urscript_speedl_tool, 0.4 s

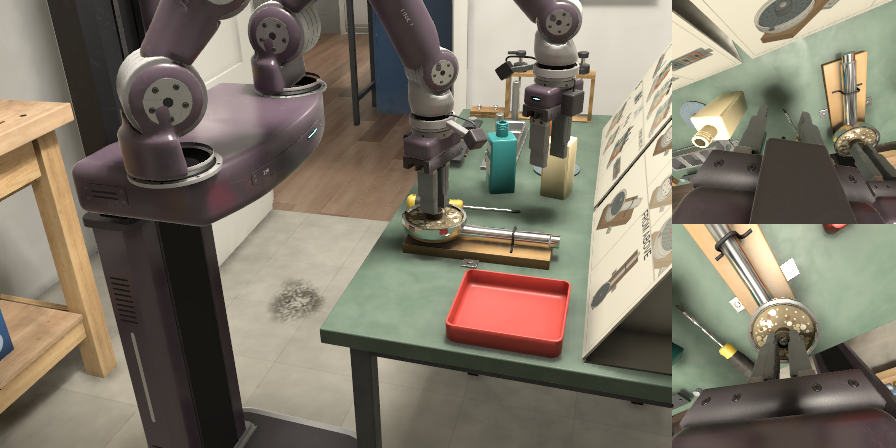R 125 498 1035, 1 100 1, -65 1 -76, 18. L 325 451 1096, -1 100 0, -77 -1 -64, 45. Base. Camera 577, -3 45 89, 100 7 0

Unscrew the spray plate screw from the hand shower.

speedl(in_tool([0.002, -0.001, 0.002, -0.01, 0.00, 2.21]), a=5) # right
rq_move(207) # right
speedl(in_tool([0.000, 0.000, 0.000, 0.00, 0.00, 0.00]), a=5) # left
rq_move(132) # left
set_base([0.000, 0.000, 0.000])
